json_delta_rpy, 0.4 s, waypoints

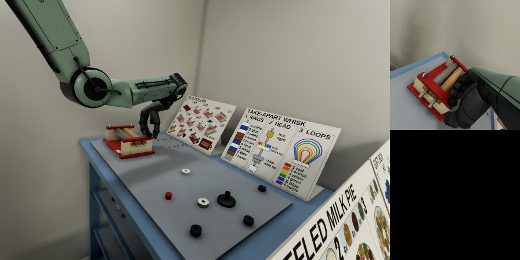R 574 205 114, 0 0 -100, -12 99 0, 42, tips 20 15 149, 31 76 150, 8 78 150, -13 48 79. Base. Camera 123 -541 370, 68 69 -25, 73 -68 13

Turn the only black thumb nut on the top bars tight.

{"arm": {"position": {"x": -0.1, "y": -0.3, "z": -0.1}, "rotation": {"roll": 0.2, "pitch": -0.1, "yaw": -4.3}, "grip": 0.32, "thumb": {"thumb_x": 0.2, "thumb_y": -0.2, "thumb_z": 0.0}, "index": {"index_x": 0.1, "index_y": -3.9, "index_z": -0.3}, "middle": {"middle_x": 0.0, "middle_y": -7.0, "middle_z": 0.0}, "ring": {"ring_x": 0.0, "ring_y": 0.0, "ring_z": -0.8}}, "base": {"forward": 0.2, "left": 0.0, "turn_left": 0.0}}
